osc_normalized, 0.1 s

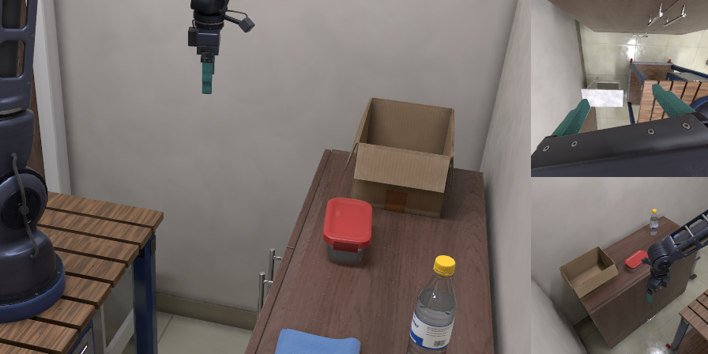R 373 405 271, 0 0 -100, 25 -97 0, 110. Camera 825 -1022 838, -18 86 -48, 97 24 5

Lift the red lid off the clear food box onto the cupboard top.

[0.117, -0.070, -0.017, 0.002, 0.002, 0.110, -1.00]
